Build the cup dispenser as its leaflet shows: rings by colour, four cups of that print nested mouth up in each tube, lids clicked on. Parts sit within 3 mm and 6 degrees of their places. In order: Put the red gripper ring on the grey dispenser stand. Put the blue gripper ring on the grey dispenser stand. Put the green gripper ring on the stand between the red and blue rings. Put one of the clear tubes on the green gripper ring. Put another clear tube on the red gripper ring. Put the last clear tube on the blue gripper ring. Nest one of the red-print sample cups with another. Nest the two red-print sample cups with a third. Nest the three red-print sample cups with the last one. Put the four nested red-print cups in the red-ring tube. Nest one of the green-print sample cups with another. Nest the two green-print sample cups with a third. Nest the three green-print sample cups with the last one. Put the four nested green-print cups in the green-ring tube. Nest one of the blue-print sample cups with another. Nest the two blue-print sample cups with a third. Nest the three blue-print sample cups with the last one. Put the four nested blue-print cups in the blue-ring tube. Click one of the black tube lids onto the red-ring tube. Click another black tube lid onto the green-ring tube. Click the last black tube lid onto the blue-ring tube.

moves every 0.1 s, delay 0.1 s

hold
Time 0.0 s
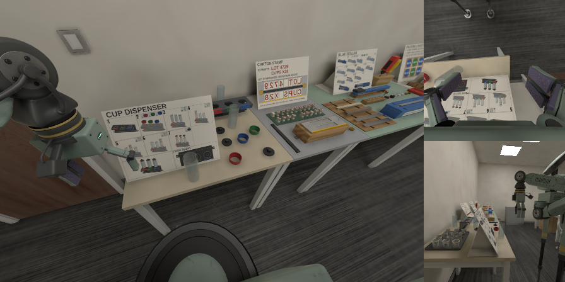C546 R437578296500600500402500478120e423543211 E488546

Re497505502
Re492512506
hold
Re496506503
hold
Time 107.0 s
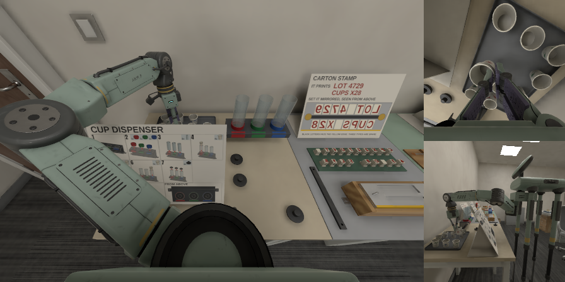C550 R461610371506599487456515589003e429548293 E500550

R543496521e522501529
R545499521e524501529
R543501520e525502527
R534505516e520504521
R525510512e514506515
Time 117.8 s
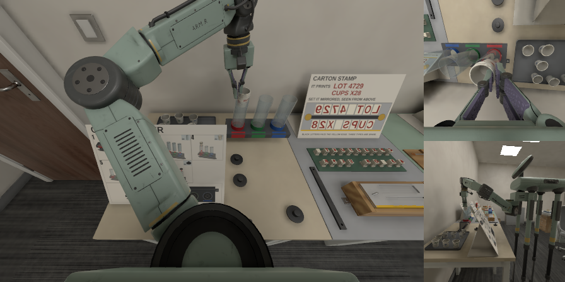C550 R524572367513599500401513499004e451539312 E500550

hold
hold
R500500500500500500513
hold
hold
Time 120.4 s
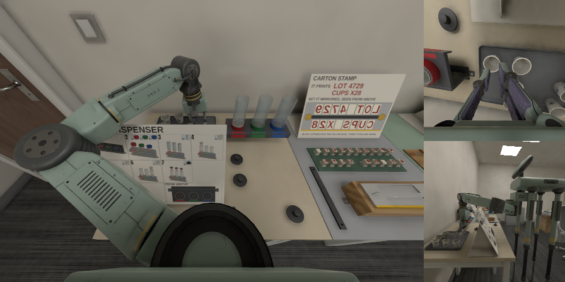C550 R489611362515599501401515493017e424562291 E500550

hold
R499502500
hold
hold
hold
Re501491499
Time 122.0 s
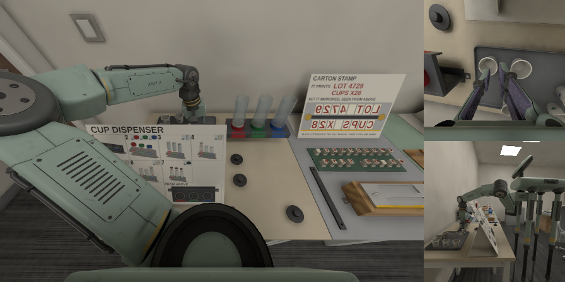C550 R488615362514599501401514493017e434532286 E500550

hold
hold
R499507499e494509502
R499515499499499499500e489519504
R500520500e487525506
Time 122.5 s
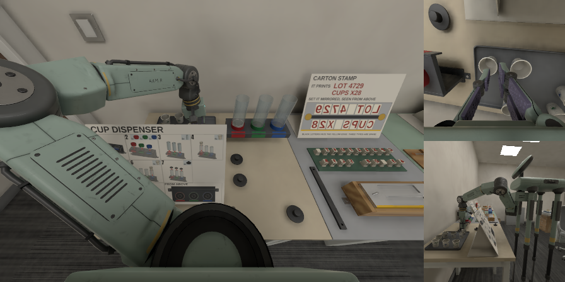C550 R488616362514599501401514493017e435531286 E500550

R500520501e488527506
R501516500e491521504
R500511500e494515503
R500505500e496508501
hold
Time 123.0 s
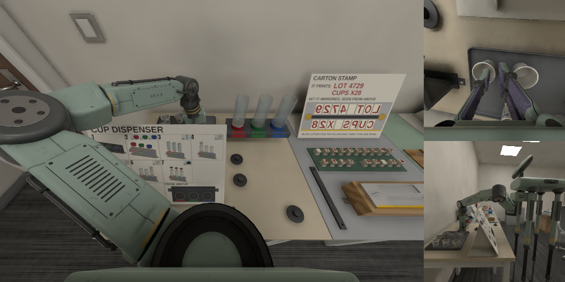C550 R488625362515599500402515492017e429543289 E500550

hold
R500500500500500500483
hold
hold
hold
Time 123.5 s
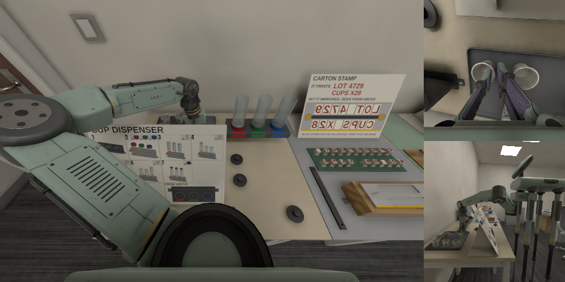C550 R488626362515599500402515492007e429543289 E500550

hold
hold
hold
hold
R498490500501500500500e496504496
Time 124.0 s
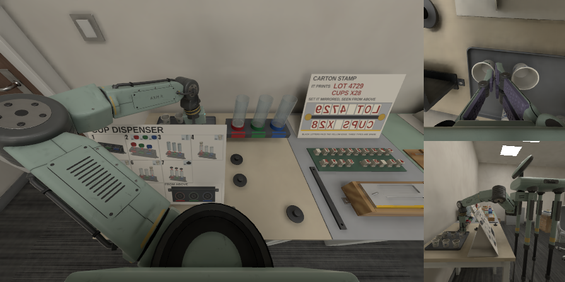C550 R488626362515599501402515492002e429543289 E500550

R495479500e492508492
R485468499e487516489
R474464500e485521487
R462471500e487515484
R455482499
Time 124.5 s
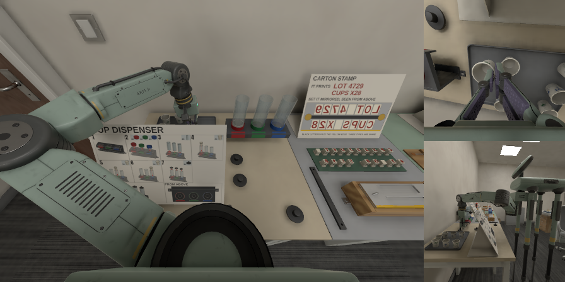C550 R479611362516599502402516492002e424549284 E500550

R451490499
R449496499500500501500e492503482
R449498499e493503483
R449499499e494504486
R450500499e495505489
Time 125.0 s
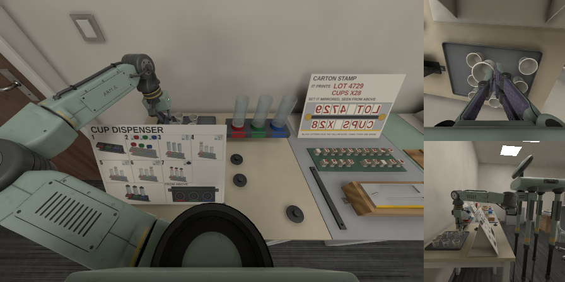C550 R452607361515599502402516492002e419553274 E500550

R451501500e496505490
R459506500e497506494
R468510500e497508496
R481512500e498506498
R491511500
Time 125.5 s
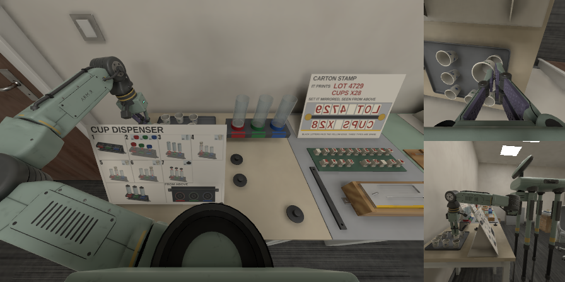C550 R431610361515599502402516492002e417556270 E500550

R496507500
hold
hold
hold
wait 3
Re503487499
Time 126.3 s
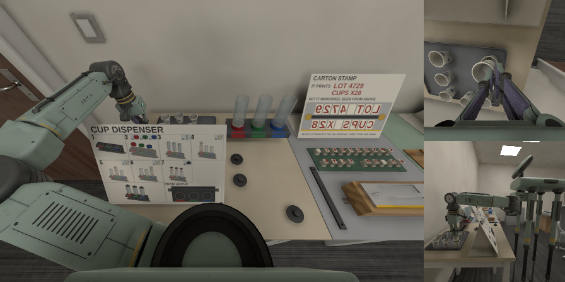C550 R429612361515599502401515492002e416558270 E500550

Re507474500
Re509470499
Re510472500
R500500500e511472501
Re509480501
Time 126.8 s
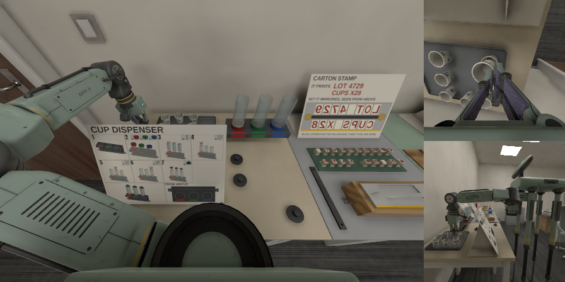C550 R429613361515599502401515492002e420546270 E500550

hold
hold
hold
R499506500e495511500
R499513500e492519500
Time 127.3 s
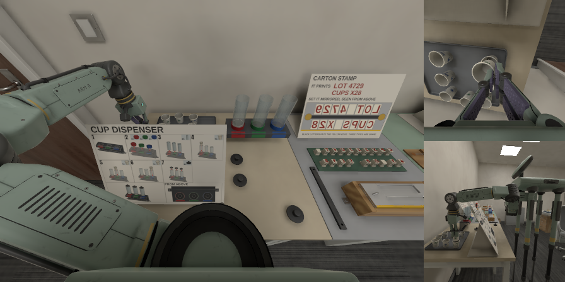C550 R429613361515599502401515492002e422541270 E500550

R500519499e490524499
R500520499e491524500
R500515500e495515502
R500510500500500500511e498507501
R500505500e499504501
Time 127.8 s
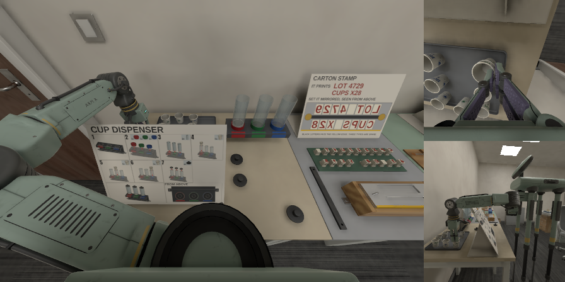C550 R429621361515599501401515492002e418552270 E500550

hold
hold
R500500500
R500504500
R500507500
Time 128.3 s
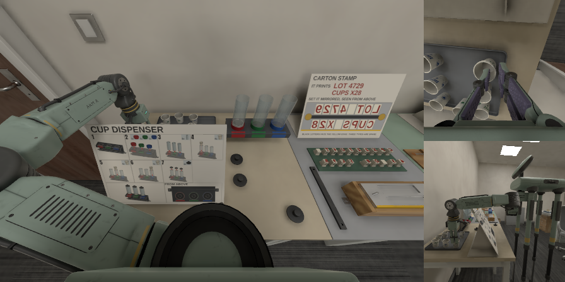C550 R429622361515599502401515492017e418552270 E500550

R500508499
R500506499
R500504500
hold
R500500500
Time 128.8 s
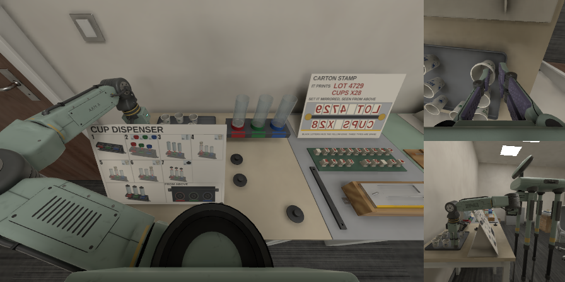C550 R429625360515599501401515492017e417554270 E500550

R500500500500500500483
hold
R500500500
hold
hold
hold
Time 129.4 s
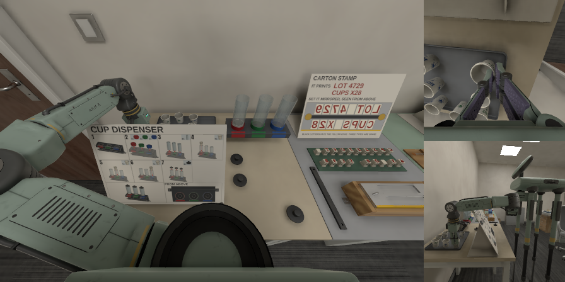C550 R429625360515599501401515492003e417554270 E500550

hold
hold
R500498500
R500489502
R500479505
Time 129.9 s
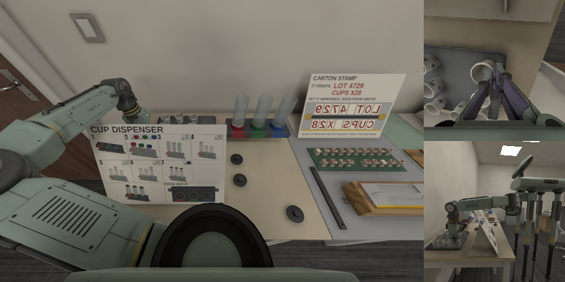C550 R429625360515599501401515492003e417554270 E500550

R501469514e508486513
R502463524e512485523
R503470536e516492537
R503481545e519501546
R503492550e523507551
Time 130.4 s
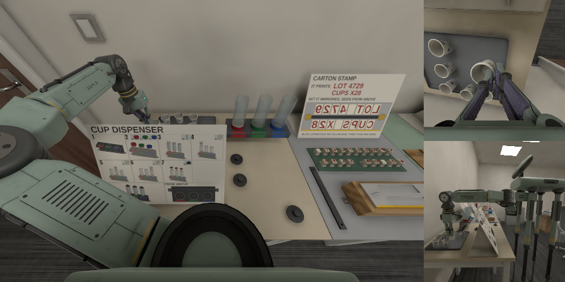C550 R429610371515599501402515492003e422549280 E500550

R503498550e526511552
R503505543e525513544
R502511532e521512534
R501513522
R500512511
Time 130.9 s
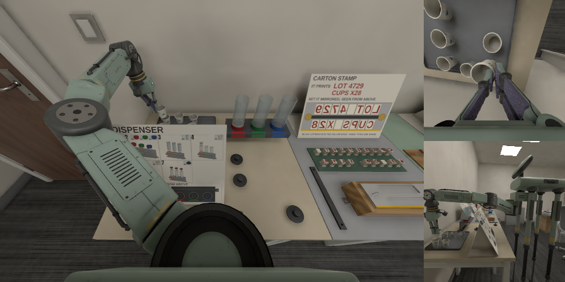C550 R431609394516599501402516492003e435555304 E500550

R499507504
R499503501500500500500
R500501500
hold
hold
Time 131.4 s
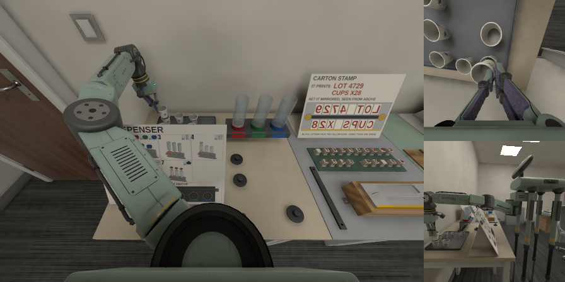C550 R431613397515599501401515492003e437557307 E500550

hold
Re501496500
Re504489500
Re507484501
Re508482501
Re509483502
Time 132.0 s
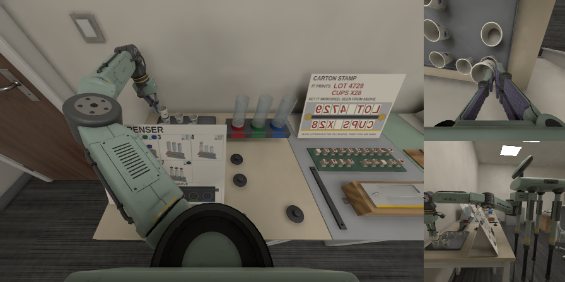C550 R431613397515599501401515492003e439553308 E500550

R500500500e510484502
Re511485503
Re511486503
Re509489503
hold
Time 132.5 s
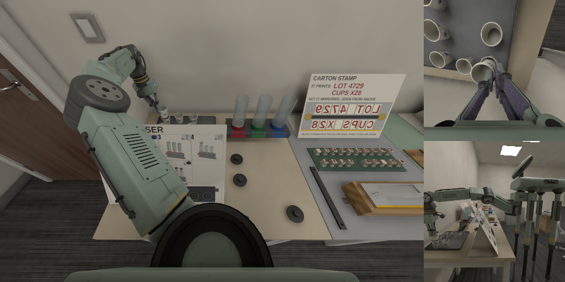C550 R431613397515599501401515492003e444545309 E500550

hold
hold
R500506500
R501513500e494509499
R501519500e491513498
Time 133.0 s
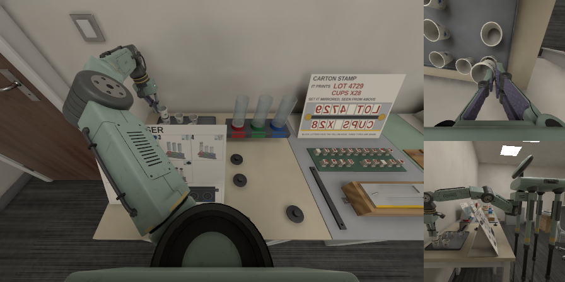C550 R431613397515599501401515492003e445544309 E500550

R500519500e491514498
R500515500e492512499
R500510500500500500511e495508499
R500505500e498504500
R500502500e499502500
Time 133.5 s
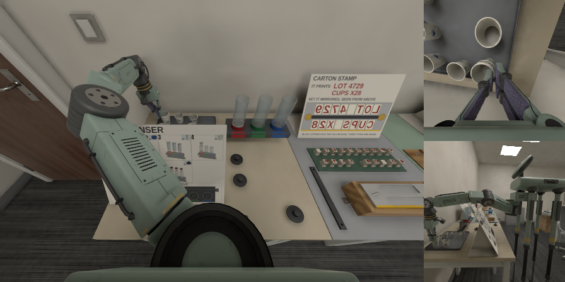C550 R431622397515599501401515492005e441550309 E500550

hold
hold
R500503500
R500507500
R500508500e496507497
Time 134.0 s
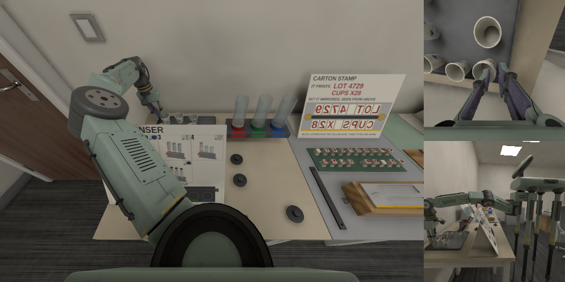C550 R431623397515599501401515492017e441551309 E500550

R500507499e494509498
hold
R500501500
hold
R500500500500500500483
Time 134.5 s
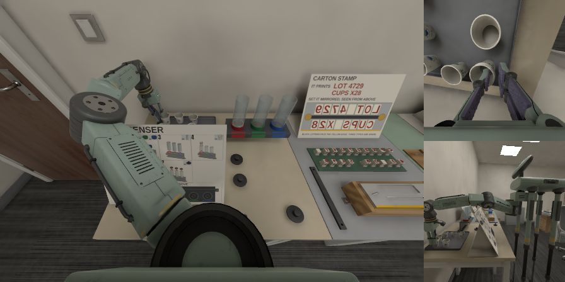C550 R431626397515599501401515492017e439554308 E500550

R500500500
hold
hold
hold
hold
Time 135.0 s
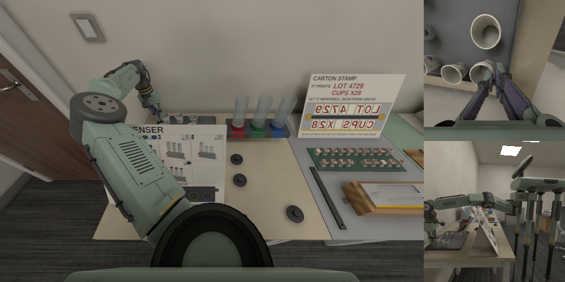C550 R431626397515599501401515492004e439554308 E500550

R501494500
R503482501e500497498
R511469502e502491498
R523462504e506487500
R533467507e508489501
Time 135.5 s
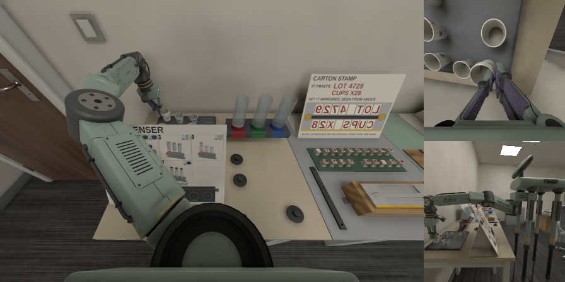C550 R434616397515599501401515492003e439552308 E500550

R536484507
R530499506
R518508504
R509509502
hold
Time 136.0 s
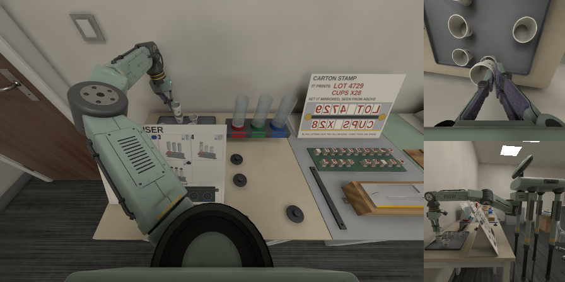C550 R449612400515599501401515492003e442549310 E500550

R501501500
hold
hold
hold
R500507500
R500514500
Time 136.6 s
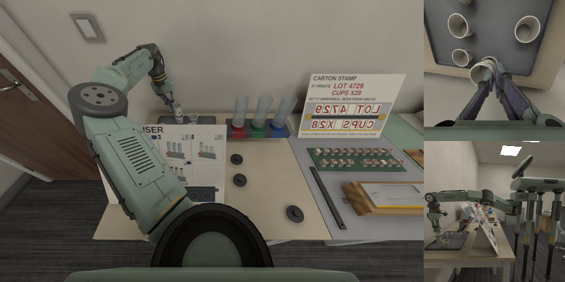C550 R449612400515599501401515492003e442549310 E500550

R500518500
R500519500
R500515500e499504500
R500510500500500500511
R500505500
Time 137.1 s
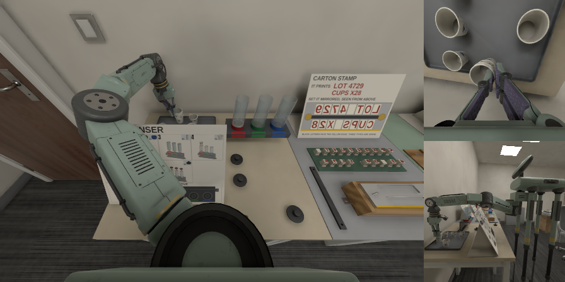C550 R449621400515599501401515492003e441553310 E500550

hold
hold
hold
R500503500
R500506499500500500483
